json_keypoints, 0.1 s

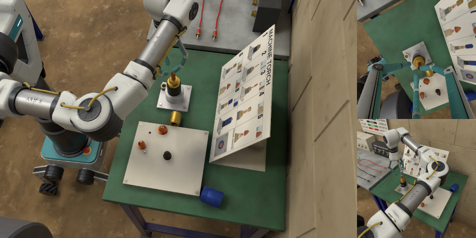R 535 45 1016, 4 -1 -100, 53 -85 3, 28, tips 0 -23 199, 8 13 198, -20 11 199. Camera 670 -634 1912, -8 47 -88, 99 13 -2
{"arm": {"points": [529.3, 46.0, 1135.8, 521.9, 65.6, 1015.2, 547.4, 24.5, 1016.7], "thumb": [0.0, -23.4, 199.1], "index": [7.6, 13.2, 198.4], "middle": [-20.2, 11.3, 199.2]}}

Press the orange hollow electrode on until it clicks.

{"arm": {"points": [531.2, 47.9, 1128.3, 517.8, 74.6, 1007.8, 551.3, 20.9, 1008.8], "index": [38.6, 6.2, 204.4], "middle": [-20.6, 11.8, 199.2]}}
